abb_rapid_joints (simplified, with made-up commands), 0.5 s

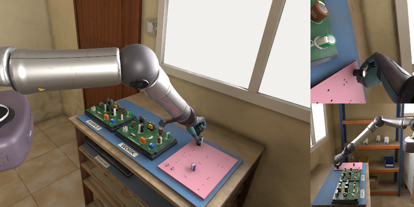R joints 17 87 39 60 55 -10 -146, 775 57 853, 39 -33 -86, 64 76 0, 10, tips 15 28 124, 16 63 126, 6 44 71, -9 40 63, -21 39 57. Torso joints 832. Camera 215 -527 1407, 43 78 -45, 89 -46 6
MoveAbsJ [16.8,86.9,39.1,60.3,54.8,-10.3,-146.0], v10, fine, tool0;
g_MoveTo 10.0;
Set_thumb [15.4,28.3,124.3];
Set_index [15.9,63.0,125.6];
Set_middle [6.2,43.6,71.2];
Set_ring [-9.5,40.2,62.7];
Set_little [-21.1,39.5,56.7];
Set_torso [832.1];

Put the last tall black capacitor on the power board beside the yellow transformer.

MoveAbsJ [18.8,79.1,40.7,69.7,55.9,-13.7,-144.6], v100, fine, tool0;
g_MoveTo 0.0;
Set_thumb [16.2,39.9,121.4];
Set_index [17.5,50.9,122.5];
Set_middle [6.3,43.7,65.3];
Set_ring [-10.4,40.2,57.4];
Set_little [-20.7,40.3,52.7];
